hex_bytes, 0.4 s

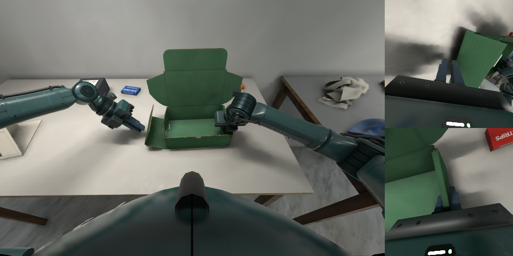R 133 451 411, -3 89 46, 100 1 5, 9. L -206 431 378, 58 81 4, 81 -58 6, 11. Base. Head 0 49. Camera 474, 0 75 66, 100 0 0

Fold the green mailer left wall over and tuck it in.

800800800800800800FFF80587893C795804804FFF800800800800800
